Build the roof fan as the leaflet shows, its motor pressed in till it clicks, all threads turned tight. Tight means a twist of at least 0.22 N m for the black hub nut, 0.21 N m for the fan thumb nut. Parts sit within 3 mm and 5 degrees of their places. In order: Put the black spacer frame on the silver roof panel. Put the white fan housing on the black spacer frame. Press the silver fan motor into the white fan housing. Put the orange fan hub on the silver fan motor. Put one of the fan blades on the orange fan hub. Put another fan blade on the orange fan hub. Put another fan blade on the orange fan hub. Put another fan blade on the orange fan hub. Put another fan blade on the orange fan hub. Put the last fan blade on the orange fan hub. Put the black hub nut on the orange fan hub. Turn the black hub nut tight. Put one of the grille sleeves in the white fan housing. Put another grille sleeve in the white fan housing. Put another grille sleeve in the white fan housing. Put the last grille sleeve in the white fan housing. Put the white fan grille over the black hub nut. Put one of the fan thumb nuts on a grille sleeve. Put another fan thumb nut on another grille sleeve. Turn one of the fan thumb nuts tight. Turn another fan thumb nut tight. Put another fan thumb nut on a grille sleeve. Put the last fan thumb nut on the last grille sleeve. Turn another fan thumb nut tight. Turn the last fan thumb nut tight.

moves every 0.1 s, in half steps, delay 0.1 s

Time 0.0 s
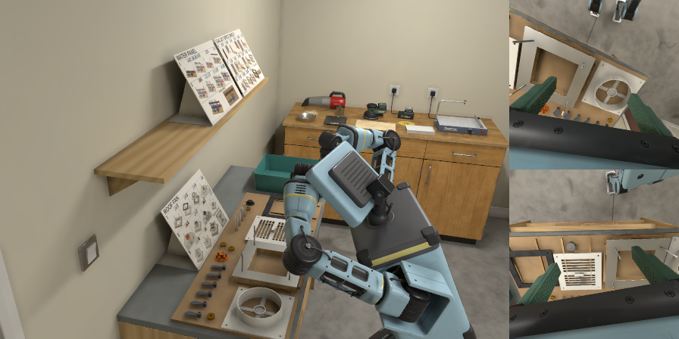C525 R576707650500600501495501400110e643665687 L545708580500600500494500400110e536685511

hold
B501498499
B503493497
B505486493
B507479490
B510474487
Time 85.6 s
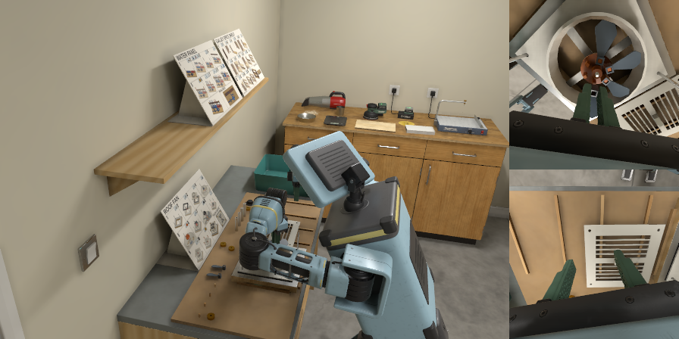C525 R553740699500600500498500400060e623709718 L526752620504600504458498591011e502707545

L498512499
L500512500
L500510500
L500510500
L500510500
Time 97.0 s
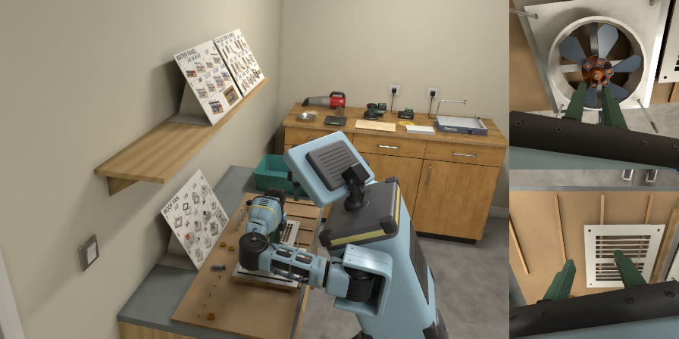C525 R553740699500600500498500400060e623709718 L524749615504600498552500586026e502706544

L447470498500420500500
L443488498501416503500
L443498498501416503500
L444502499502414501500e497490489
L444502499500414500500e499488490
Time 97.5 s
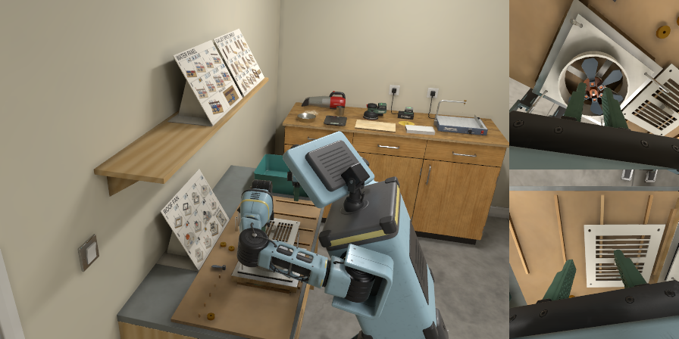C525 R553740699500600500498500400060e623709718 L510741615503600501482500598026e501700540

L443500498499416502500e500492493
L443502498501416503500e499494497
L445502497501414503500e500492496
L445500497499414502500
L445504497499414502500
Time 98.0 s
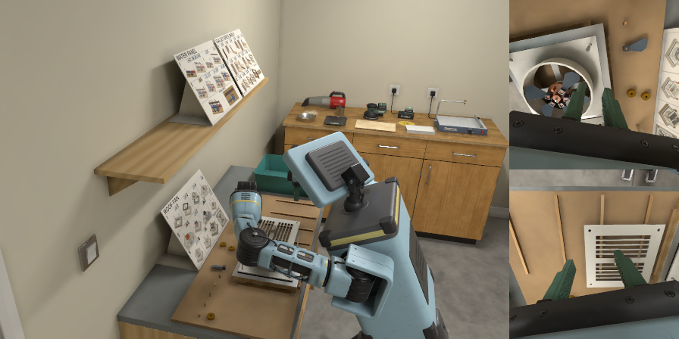C525 R552740699500600500498500400060e623709718 L495741615501600502417500556026e501698538

L447510498500414500500
L453512497500416500500
L459518498499416502500e503500507
L464526497499414502500e501504510
L469532497500414500500e500508507
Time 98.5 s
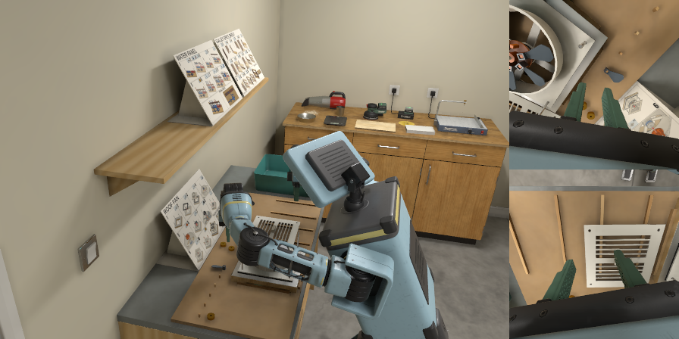C525 R552740699500600500498500400060e623709718 L482744614500600501402500479026e501698540

L473540498502416501500
L479546499502416501500
L484548500500420500500
L486544501500428500500
L490532501500446500500
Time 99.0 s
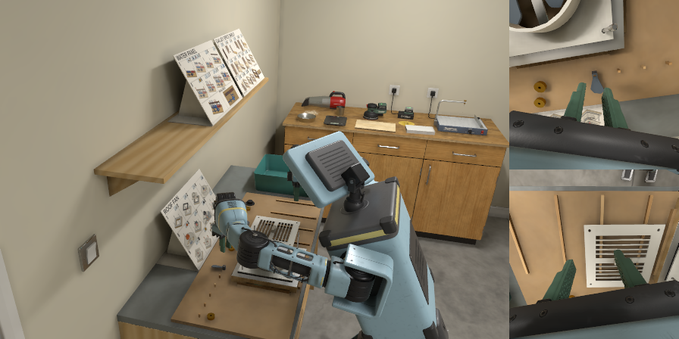C525 R552740699500600500498500400060e623709718 L475755614500600500445500416026e501703542

L494522499500464500500e500504504
L497512498500482500500
hold
hold
hold
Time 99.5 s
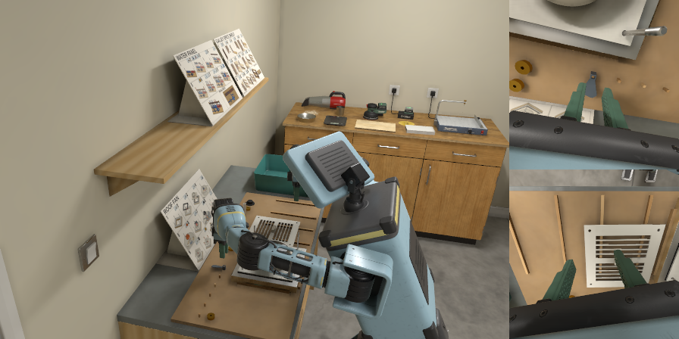C525 R553740699500600500498500400060e623709718 L473760614500600500473500404026e501705542

L502516501
L502536504500498500500
L502550504
L502554501
L500550500
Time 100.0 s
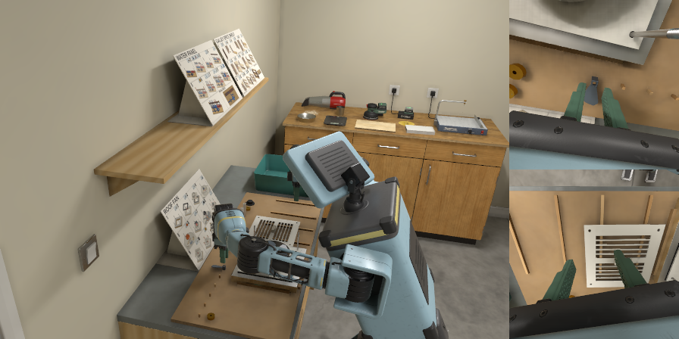C525 R553740699500600500498500400060e623709718 L474768614500600500474500404026e501709543

L500540500
L500520500
L500506500
hold
L500500500500500500474
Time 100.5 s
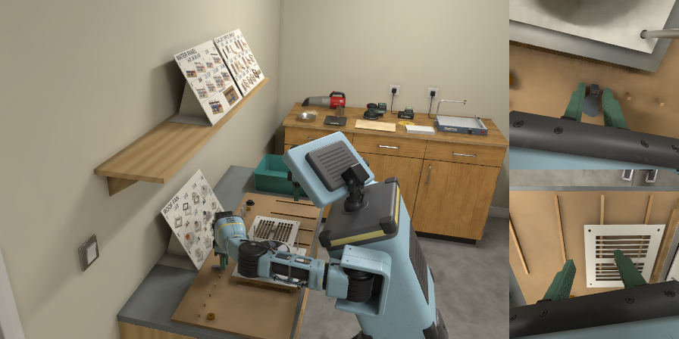C525 R553740699500600500498500400060e623709718 L474775614500600500473500404026e501714543

hold
hold
hold
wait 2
L502478501
L502452501
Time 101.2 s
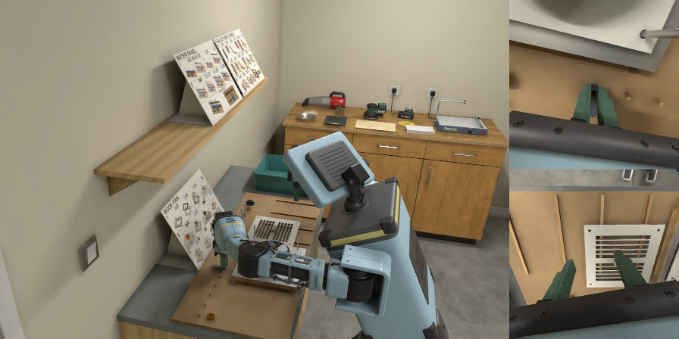C525 R553740699500600500498500400060e623709718 L474775614500600500474500404011e501714543

L502420501e501452498
L502398501
L503384499500510500500
L509386501500524500500
L519412500500552500500
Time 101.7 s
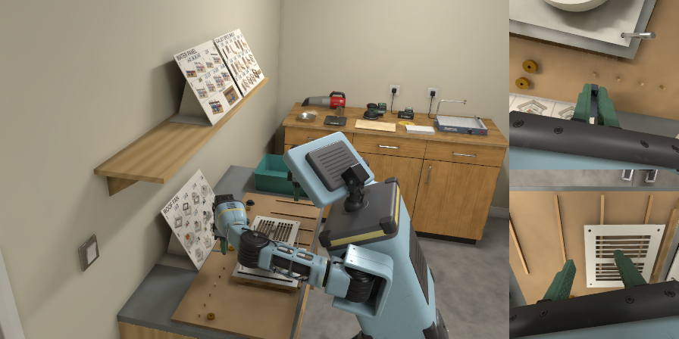C525 R553740699500600500498500400060e623709718 L474753614500600500471500404011e502702543

L529444499497576501500e505468491
L532472498497588501500e502478489
L531482500498592499500
L531492500498592499500
L532496501500592500500
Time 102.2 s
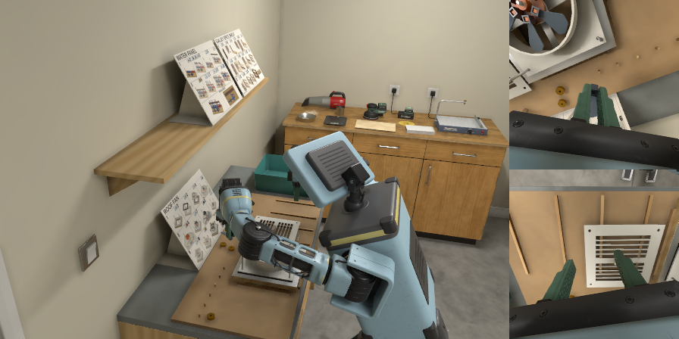C525 R553740699500600500498500400060e623709718 L481739614499600500417499444011e502695541

L532500501500592500500
L532500501500590500500e497500489
L533500499500592500500
L533500499500592500500
L532504501498590499500
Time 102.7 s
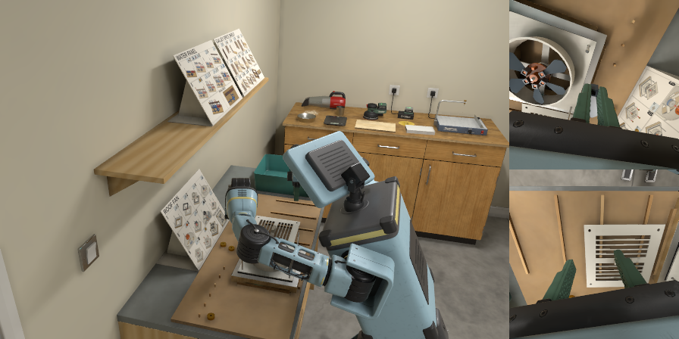C525 R553740699500600500498500400060e623709718 L490738614499600502403498526011e501696538

L532502501498592499500
L535502500501592498500e498504496
L533500499501592498500
L532500498500592500500
L533502499498592499500
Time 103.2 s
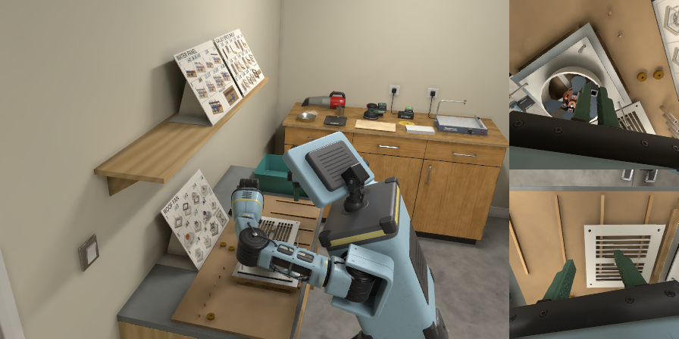C525 R553740699500600500498500400060e623709718 L499738614501600503457498590011e501698537

L533502499499590497500
L533500499499590497500e501504503
L533500499501592498500e501500505
L533500499500592500500
L533504499498592499500e503492507
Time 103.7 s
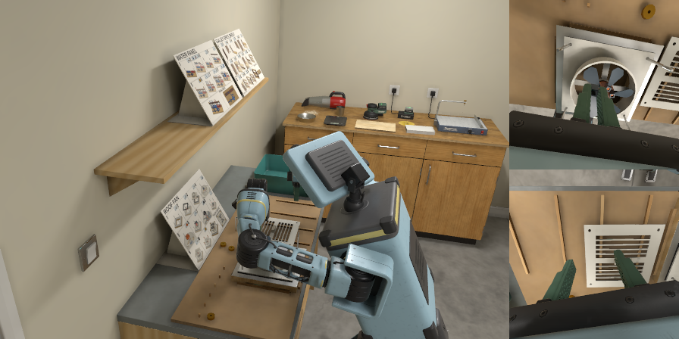C525 R552740699500600500498500400060e623709718 L508738614503600501540498592011e501700539

L532504501498592499500e504486505
L533506499498592499500e503496507
L532514498498590499500e502506508
L530530497498586499500
L526540500498576499500
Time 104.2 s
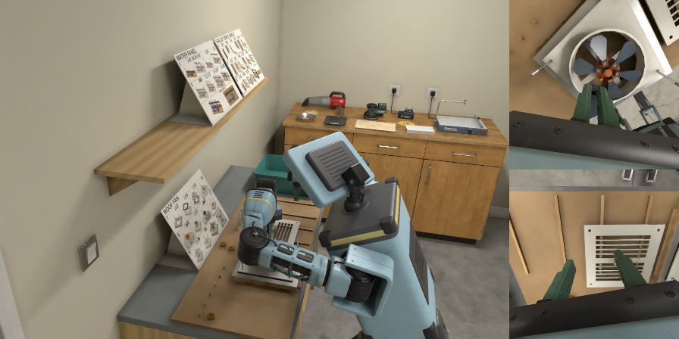C525 R553740699500600500498500400060e623709718 L517741613503600497595498530011e501699541

L517548499498550499500
L507544500500522500500
L502526501
L500510500500502500500
hold
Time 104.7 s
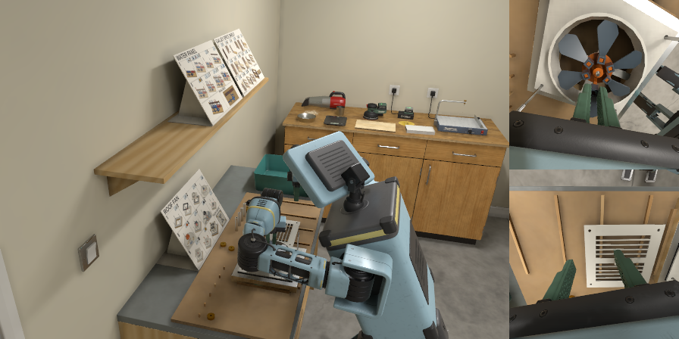C525 R552740699500600500498500400060e623709718 L521751613502600496600498492011e501706542

hold
hold
L502504501
L502508501
L503510502
L503510502
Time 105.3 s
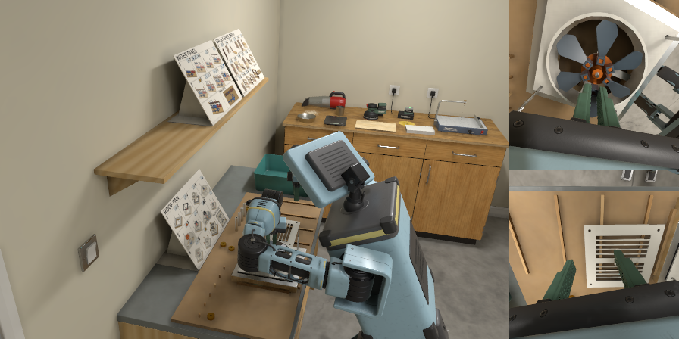C525 R553740699500600500498500400060e623709718 L521752613502600496600498491011e501707542

L502510501
L500510500
L500510500
L500510500
L500512500
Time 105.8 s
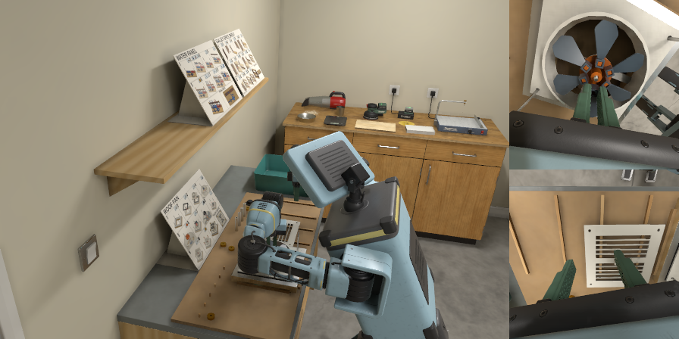C525 R553740699500600500498500400060e623709718 L521754613502600496600498491011e501708542

L500512500500502500500
hold
hold
hold
L500500500500500500510
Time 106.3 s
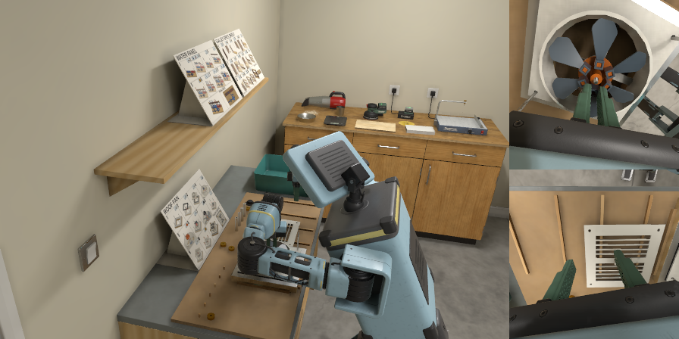C525 R553740699500600500498500400060e623709718 L521756613502600496599498490011e501710542

L500500500500500500506
hold
hold
hold
hold
R488500516500508500484 L500480500500498500500
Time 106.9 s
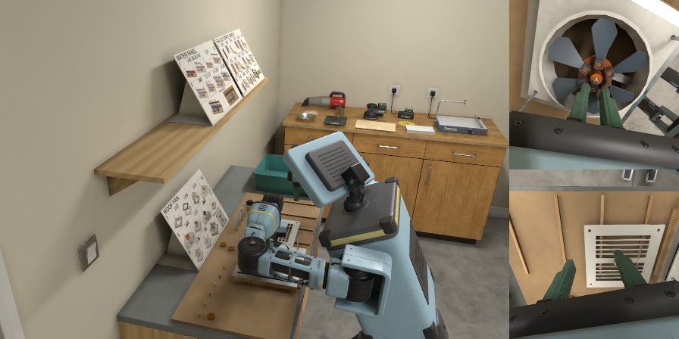C525 R553740699500600500498500400060e623709718 L521756613502600496599498490017e501710542

R475500536500516500500 L499458497500494500500
R459502559500524500500 L492438486502476501500e498460485
R446502577500532500500 L487432471502452501500e494458468
R436502590503538499500 L482446456500432500500e492464453
R433502595503542499500 L480470448500420500500e490478444
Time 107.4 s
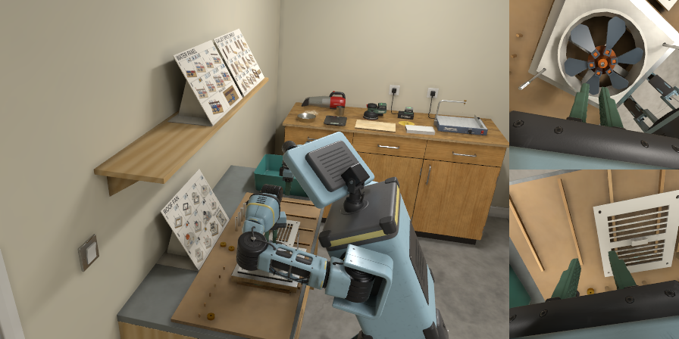C525 R542740713500600499477499403044e617709719 L520743609502600497599499515017e500703539

R432502599502542501500 L479488447502414501500e489486437
R432504599502542501500 L479498447502414501500e491492438
R437500591502538501500 L479498450502416501500
R445502579503534499500 L481502451501418498500
R457500563504528500500 L480498448500418500500
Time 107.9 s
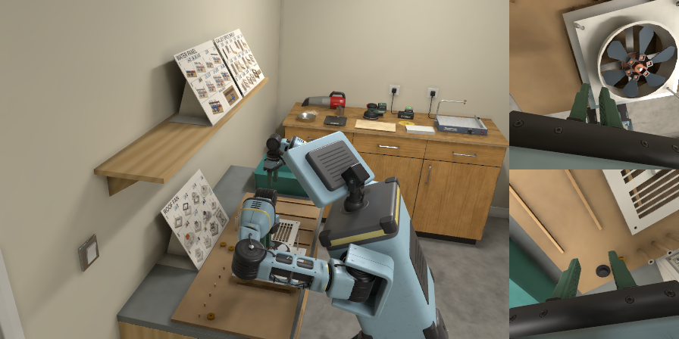C525 R525741738501600499444499417044e597707715 L514741595503600500559499581017e498699523

R469500547503520502500 L479498447500416500500e502490440
R483498527503510502500 L480498445500414500500e505486435
R494498510502504501500 L480500445500414500500e507488439
L478500444499414502500e509492440
L477498446499414502500e509492442
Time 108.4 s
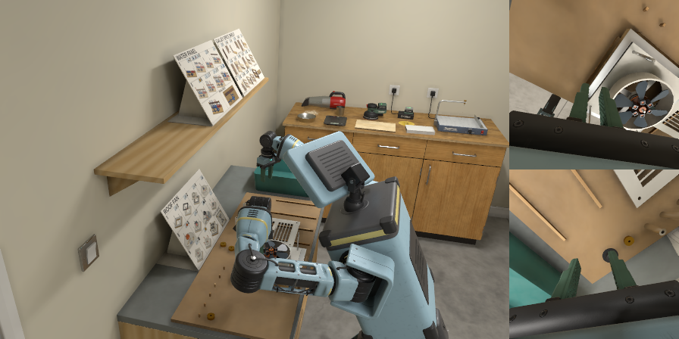C525 R519741746500600500434500425044e585705710 L509741580502600502484499599017e498697506

L477498446500412500500e515490441
L480500445500414500500
L480500445500414500500
L478500444500414500500
L478500444498414499500e521494447
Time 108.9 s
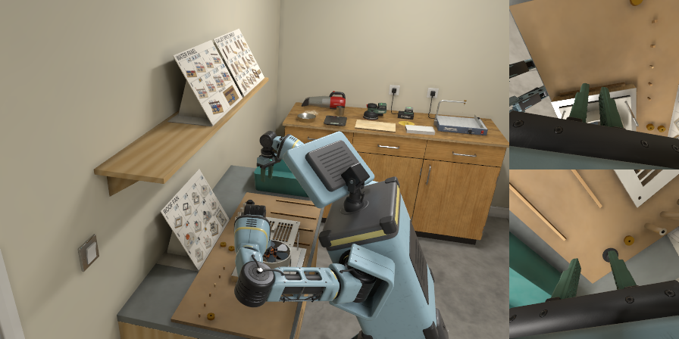C525 R519741746500600500434500425044e585705710 L503741566500600502417499556017e502695490

L478498444498414499500
L478498444497412501500
L478500444499412502500
L480500445500414500500e525498455
L480500445501414498500
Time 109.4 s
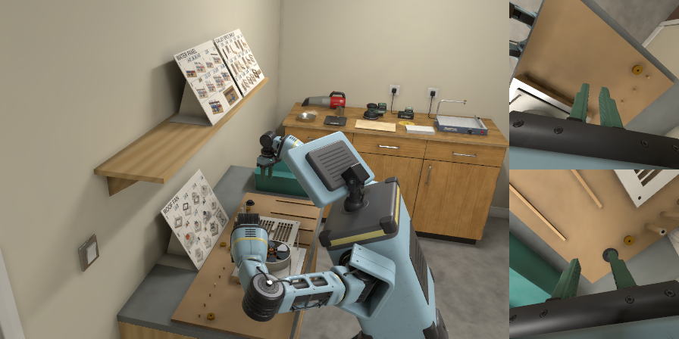C525 R519741746500600500434500425044e585705710 L497740551499600501402499478017e508695477

L480500448500418500500
L483500452500426500500
L485500463500442500500
L491500473498458499500
L495500485498476499500
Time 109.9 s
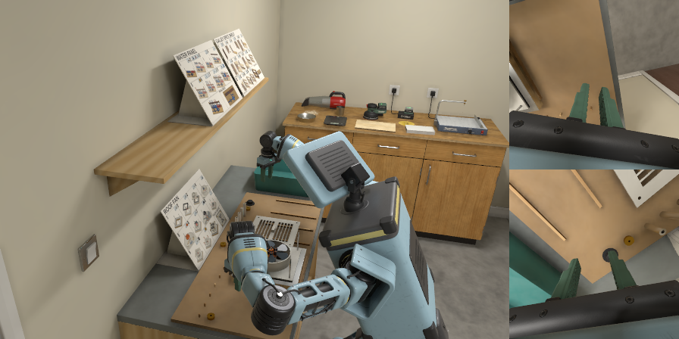C525 R519741746500600500434500425044e585705710 L493740539499600500436500423017e514697467

hold
hold
hold
B500497503
B499491508
B497484514
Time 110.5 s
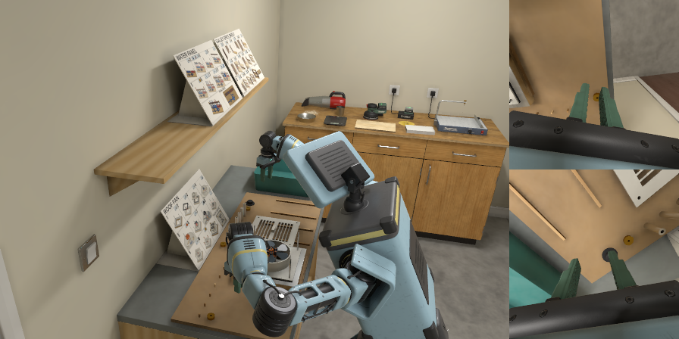C525 R518741746500600500434500425044e585705711 L493740537500600500442500418017e515697466

B496478519
B496472524
B496468528
B496466529
B496466529
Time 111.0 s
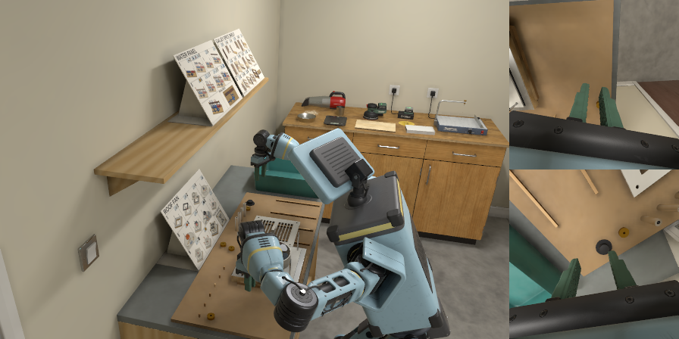C525 R510741750500600500441500419044e579705719 L502740540500600500449500414017e529697470

B496468528
B496472526
B497476522
B498482516
B499489510
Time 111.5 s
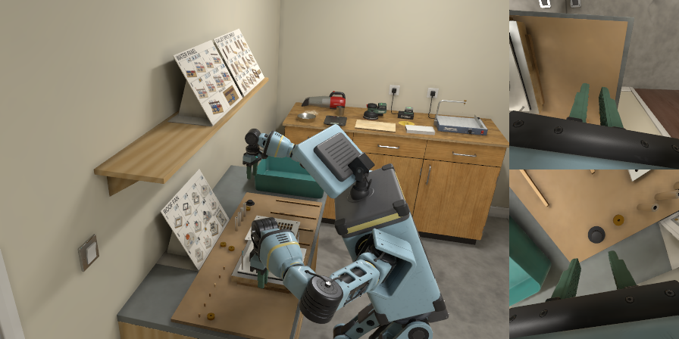C525 R500741754500600500449500414044e571705730 L512740544500600500458500409017e546697477

hold
hold
hold
hold
hold
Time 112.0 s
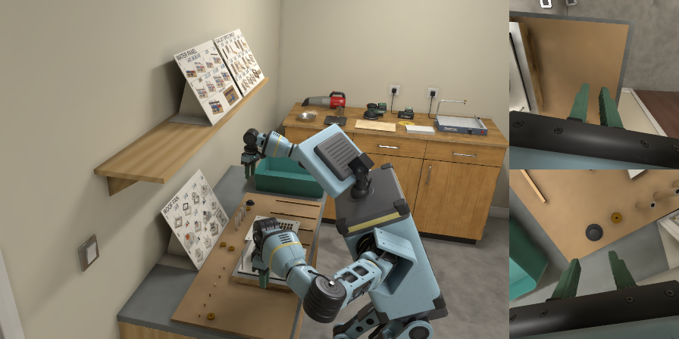C525 R498741754500600500450500414044e570705732 L513740544500600500459500409017e549697478

hold
hold
R500502500
R500518500
R501540498
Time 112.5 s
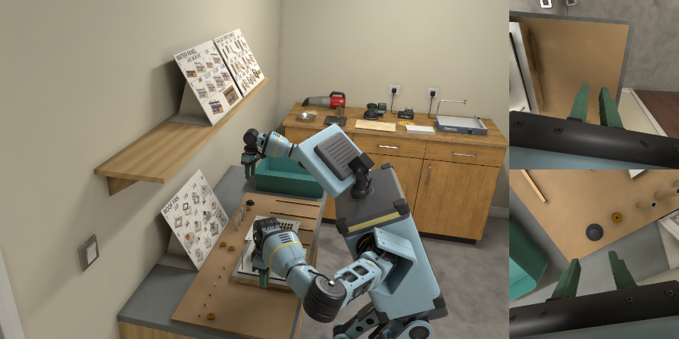C525 R498742754500600500450500414044e570705732 L513740544500600500459500409017e549697478

R502566497
R502586497
R504600498
R502600497
R502586497
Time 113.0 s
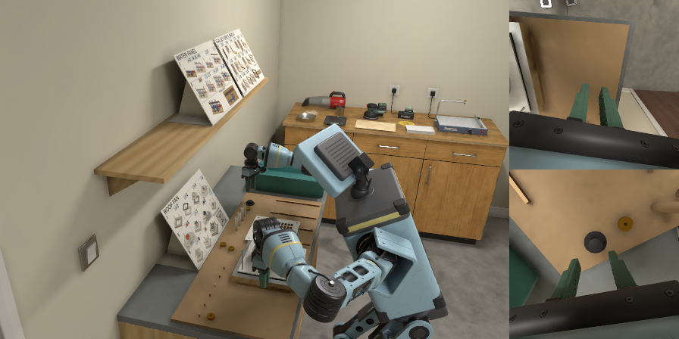C525 R499763753500600500450500414044e573714735 L513740544500600500459500409017e549697478

R501566498e506520501
R500550500
R500538500
R500524500
hold
